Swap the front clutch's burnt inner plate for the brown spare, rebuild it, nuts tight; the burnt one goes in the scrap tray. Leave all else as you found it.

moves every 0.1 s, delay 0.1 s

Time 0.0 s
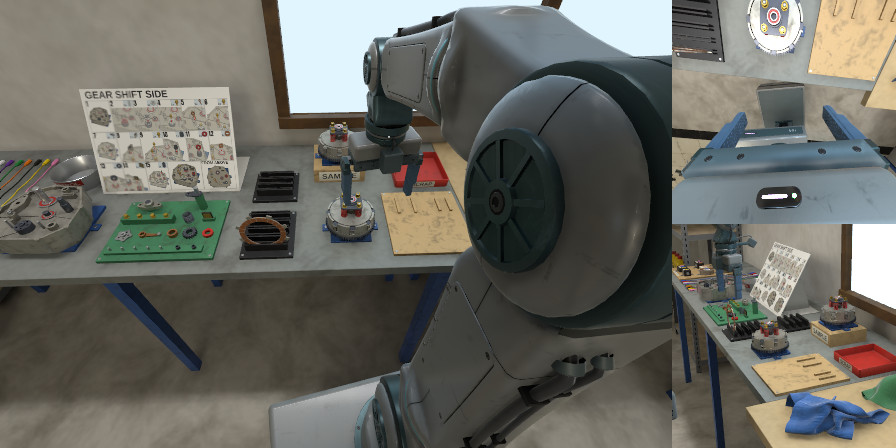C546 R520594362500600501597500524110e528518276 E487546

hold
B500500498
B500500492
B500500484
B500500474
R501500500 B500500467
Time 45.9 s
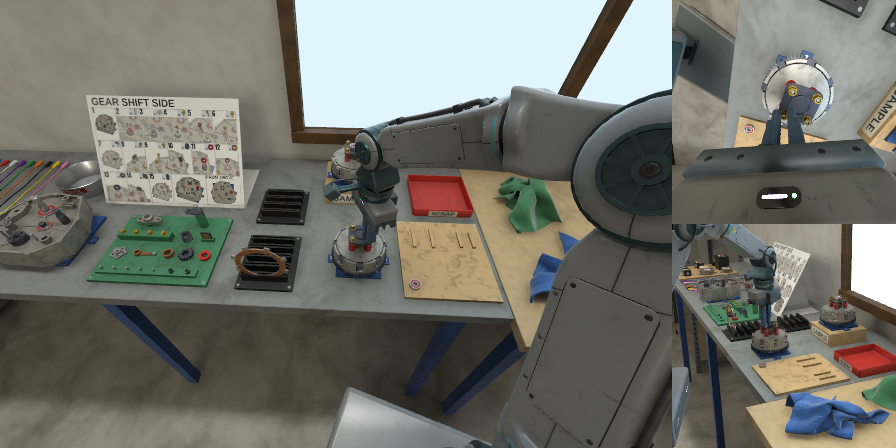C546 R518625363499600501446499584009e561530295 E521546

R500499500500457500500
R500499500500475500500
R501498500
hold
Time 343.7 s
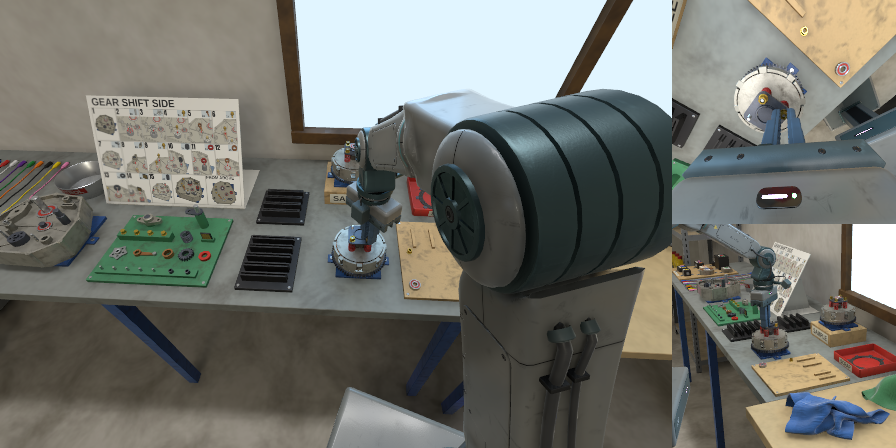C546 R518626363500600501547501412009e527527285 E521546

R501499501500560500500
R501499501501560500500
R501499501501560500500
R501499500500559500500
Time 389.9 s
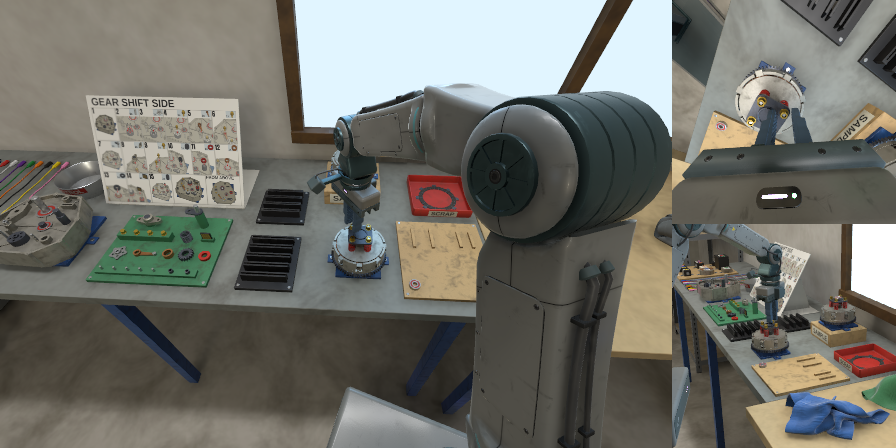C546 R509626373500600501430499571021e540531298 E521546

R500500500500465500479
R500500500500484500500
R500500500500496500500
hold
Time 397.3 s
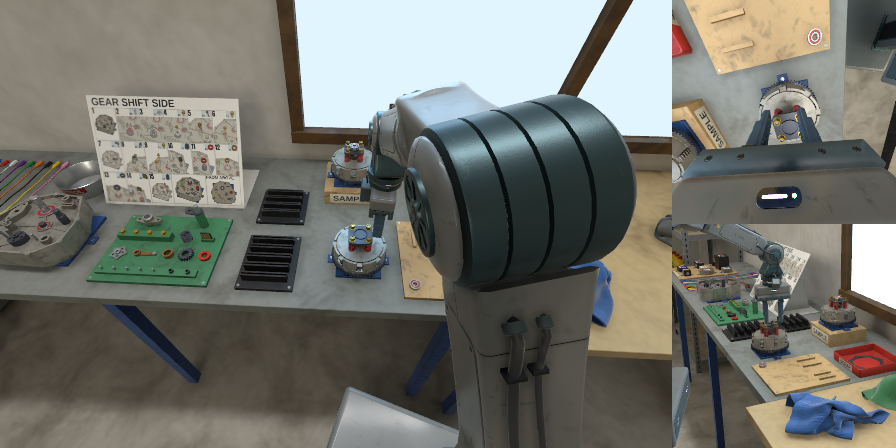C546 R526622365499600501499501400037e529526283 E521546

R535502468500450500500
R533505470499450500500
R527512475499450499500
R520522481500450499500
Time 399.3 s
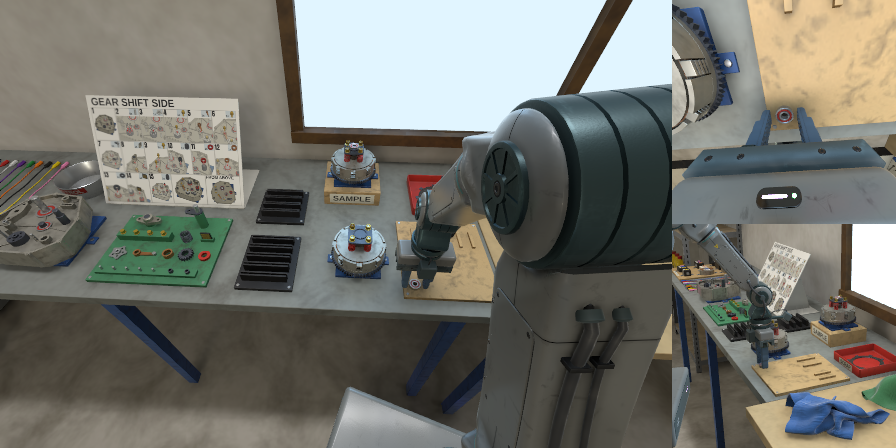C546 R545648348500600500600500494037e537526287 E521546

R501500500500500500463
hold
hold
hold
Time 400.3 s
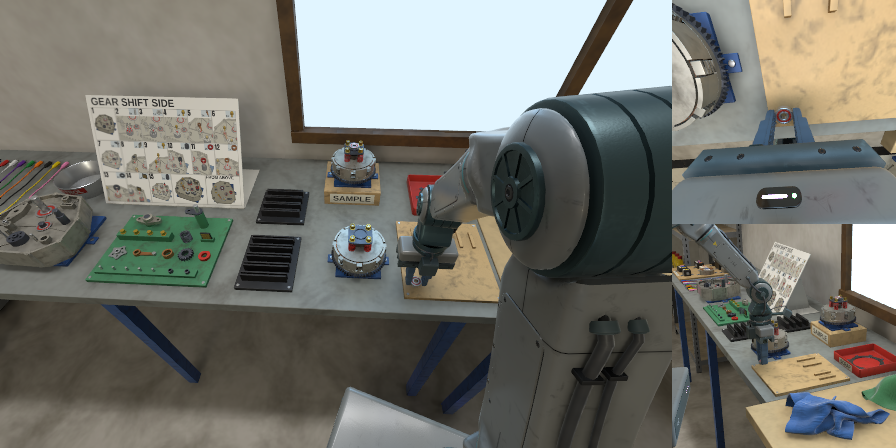C546 R545642348500600500600500494025e538524281 E521546

R492454505
R484458510
R472471518
R463484524
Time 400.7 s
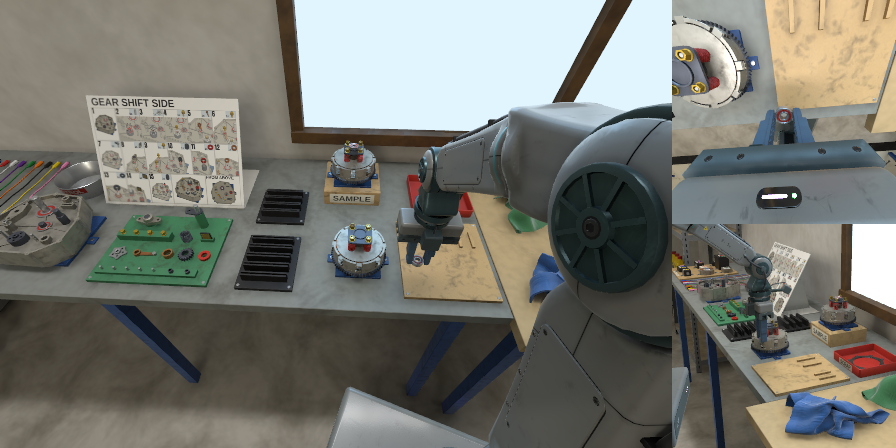C546 R540624351500600500600500494025e539521275 E521546

R458494528
R457499528
R460500526501500501500
R465501523
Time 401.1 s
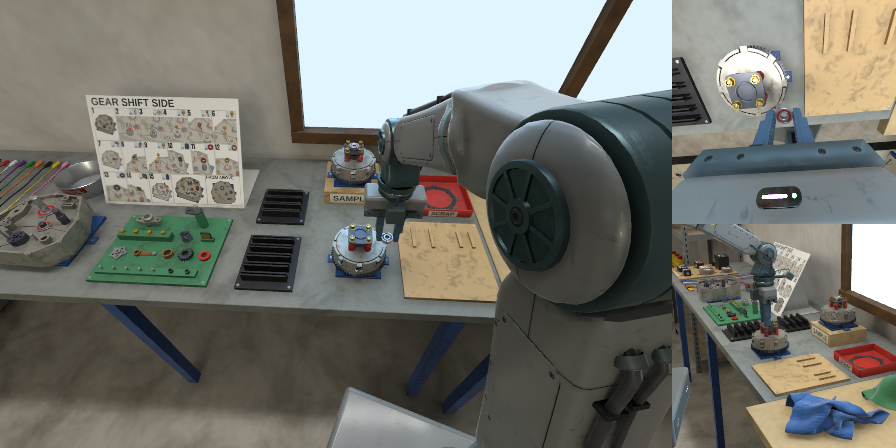C546 R523621362500600500600500494025e532525284 E521546

R477503515
R488504508
R495502503
hold
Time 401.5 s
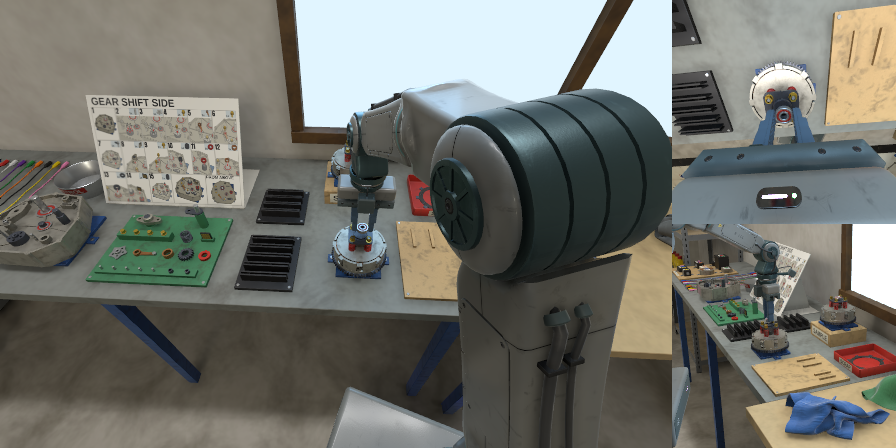C546 R514622368499600501600501494025e529528288 E521546

hold
hold
R501501500
R500503500
R500505500499500499500
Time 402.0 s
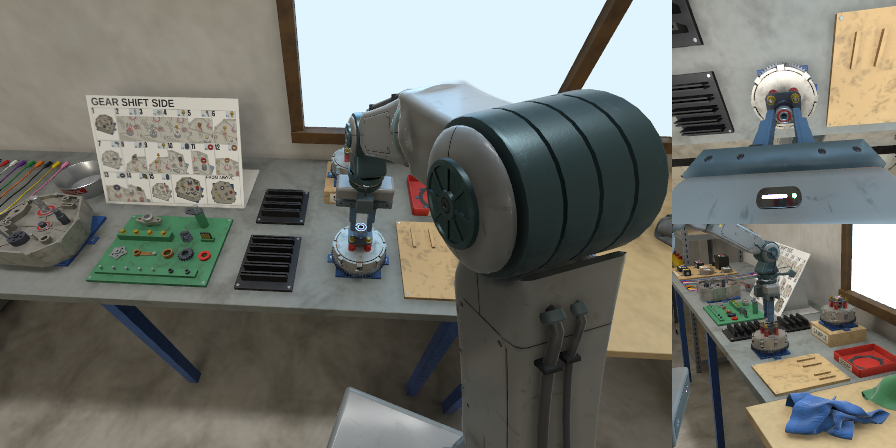C546 R514623368499600501600501494025e528528289 E521546

R500506499
R500506500
R500506500
hold
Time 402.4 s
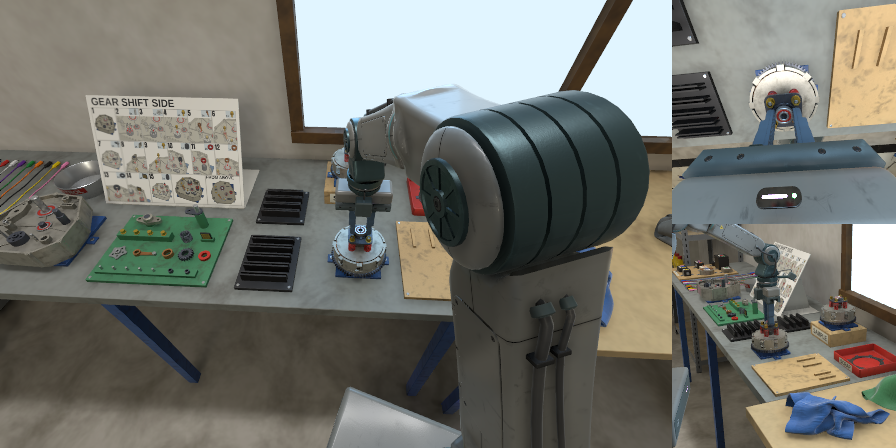C546 R514625368500600500600500494025e528529290 E521546

hold
R500501500500500500510
R500501500500500500506
hold
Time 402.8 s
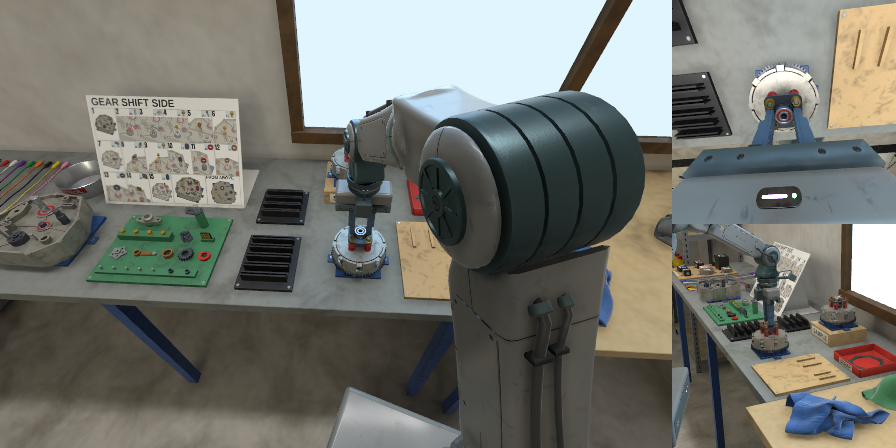C546 R514626368500600500600500494031e528529290 E521546

hold
R501498500
R500493500
R500489499
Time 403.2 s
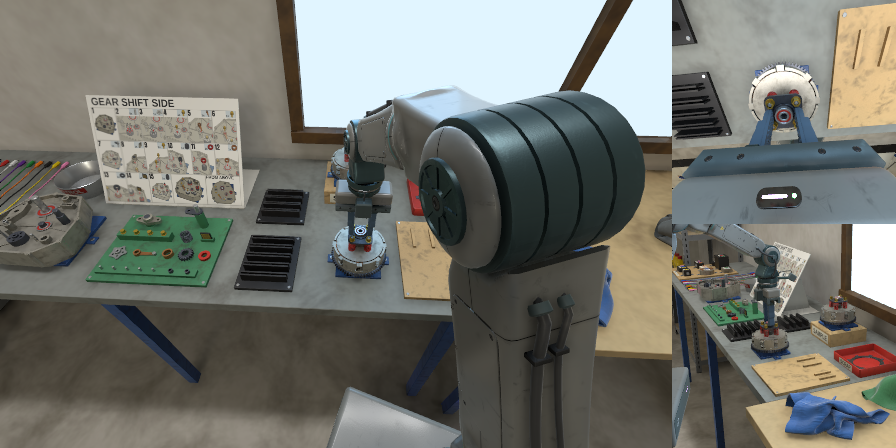C546 R514625368500600500600500494031e528529290 E521546

R500491499
hold
hold
R500501500500500500483
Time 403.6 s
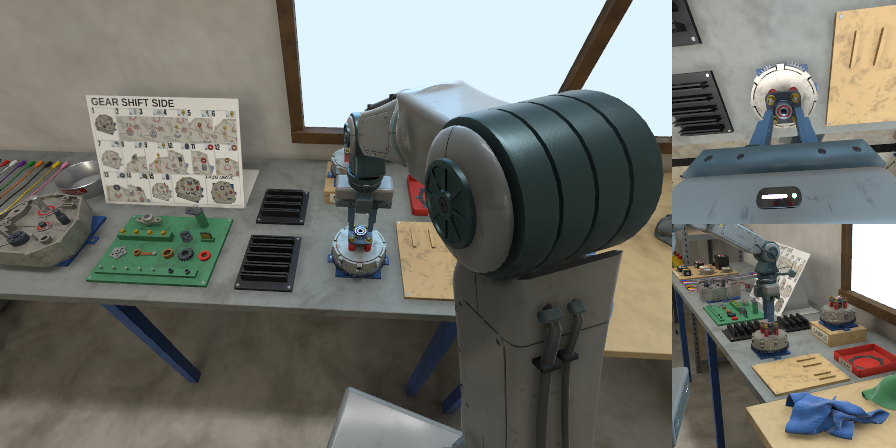C546 R514622368500600500600500494031e528528289 E521546

R500500500
hold
hold
hold
R500503500e496500500
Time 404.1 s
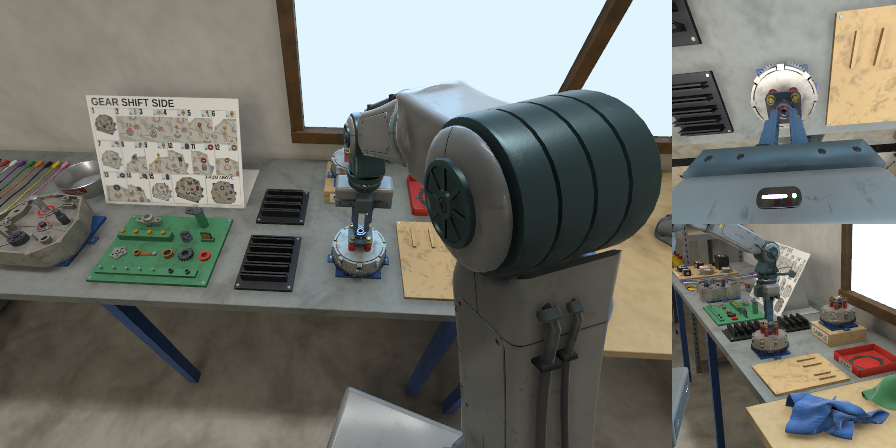C546 R514622368500600500600500494014e528528289 E521546

R500505500
R500506500
R501506500
R501507499
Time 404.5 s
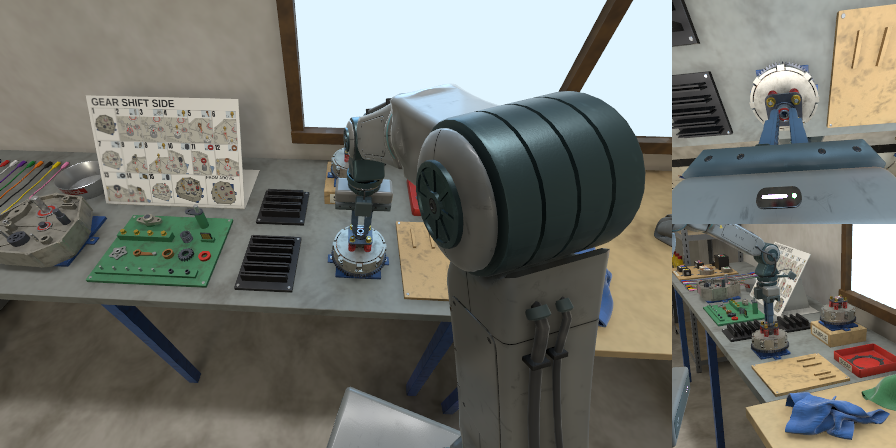C546 R513625368500600500600500494014e527529290 E521546

R501509499
R500511500
R500512500
R500514500
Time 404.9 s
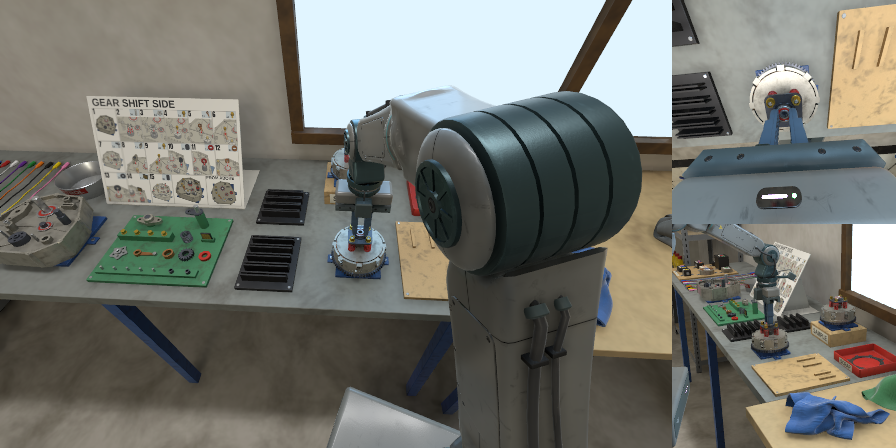C546 R513625369500600501600500494014e527529290 E521546

R500517500
hold
hold
R500509500
R500500500
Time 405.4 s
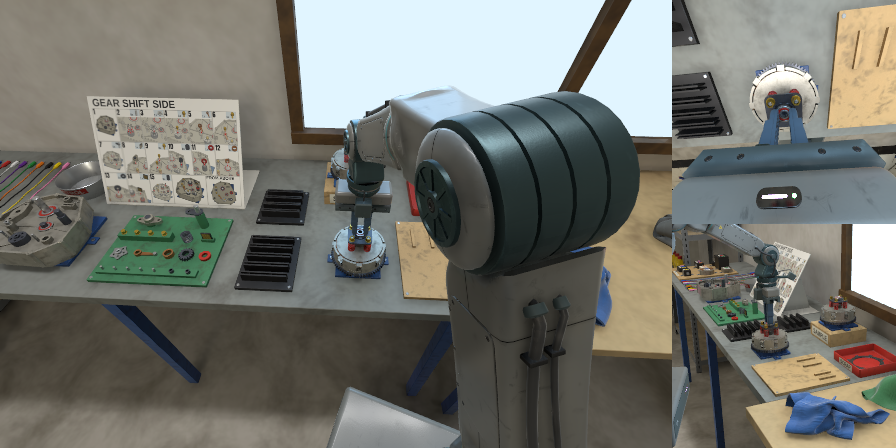C546 R513625369500600501600500494014e527529291 E521546

R500488500500500500500
R500475498
R500465492
R500461486500500500540
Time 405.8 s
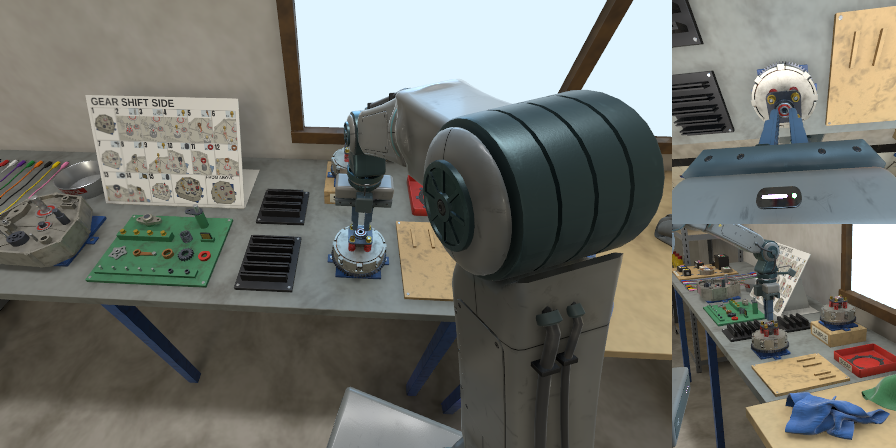C546 R514618367500600500600500494014e529526285 E521546

R499462479500500500540
R499466475500499500540
R499474478499500500540
R500482485499500500540
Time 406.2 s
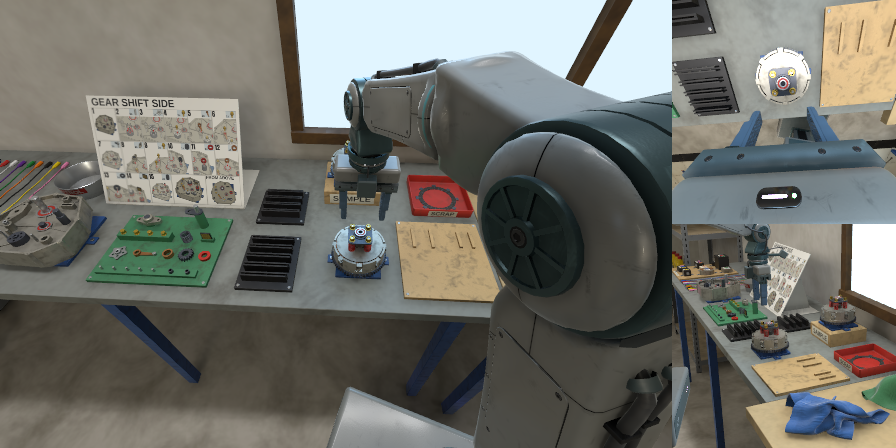C546 R513603358500600501600500495080e535522274 E521546

R500491493500500500516
hold
hold
R500501500
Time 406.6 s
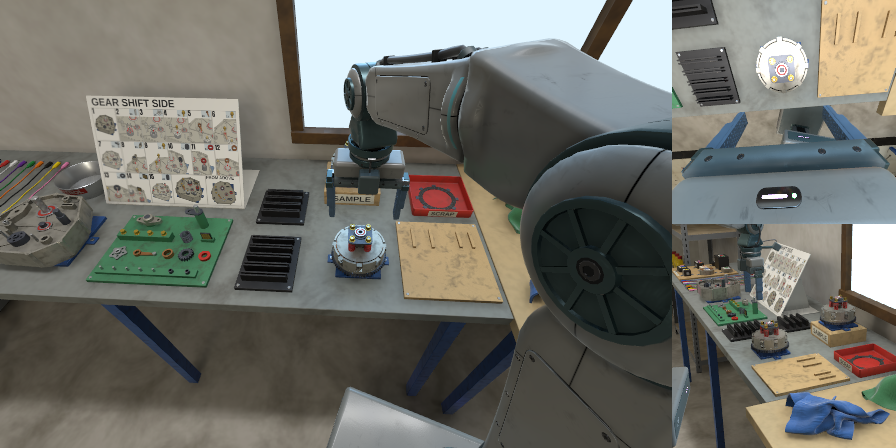C546 R513599355500600501600500495110e536521272 E521546

hold
hold
hold
hold
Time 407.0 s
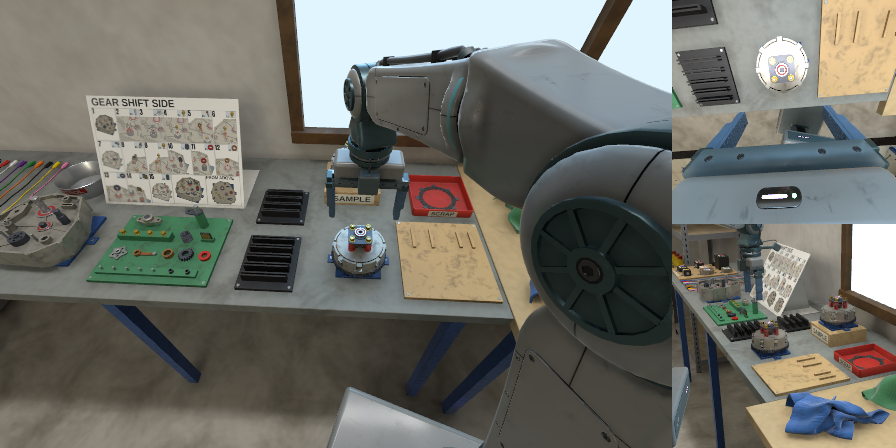C546 R513599355500600501600500495110e536521272 E521546

hold
hold
hold
hold
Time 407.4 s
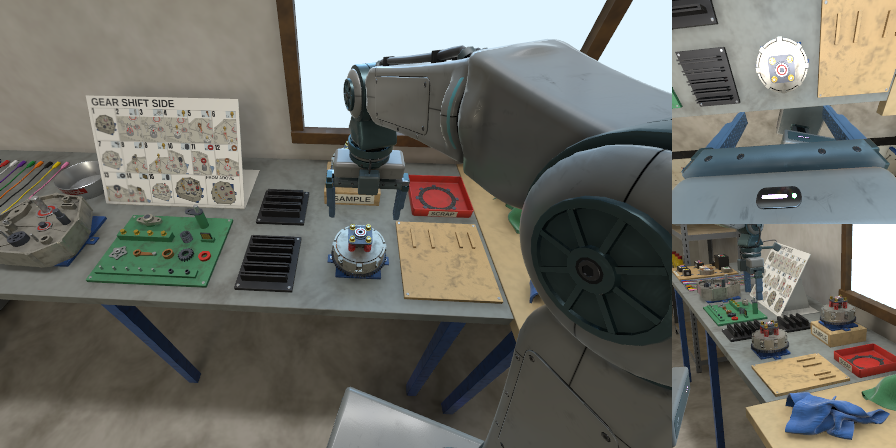C546 R513599355500600501600500495110e536521272 E521546

done
